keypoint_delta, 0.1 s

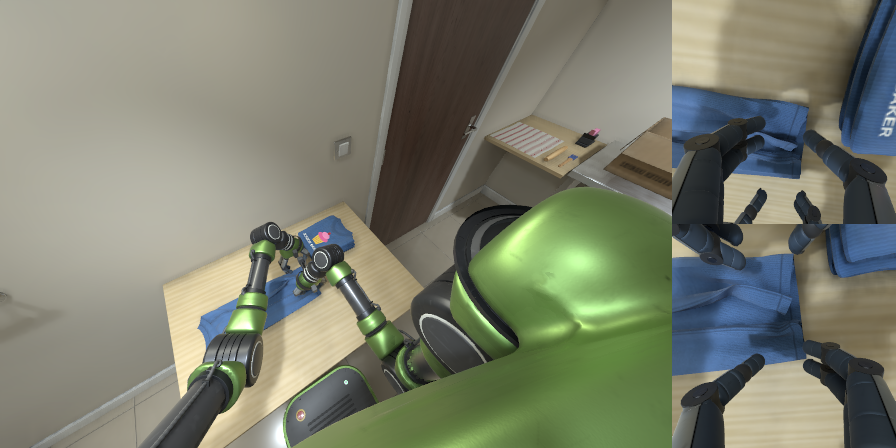R -96 806 341, -6 99 16, 85 -3 52, 41, tips 0 -30 145, 12 29 147, -12 28 147. L -161 807 436, 1 100 -9, 85 4 52, 41, tips 0 30 145, 12 -28 147, -12 -28 147. Base. Camera 1737, 0 78 63, 100 0 0

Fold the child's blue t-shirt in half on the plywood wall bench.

R498513499498500498506499503t500500500i500500500m500500500 L498513498496500498504500503t500500500i500500500m500500500 B500500500
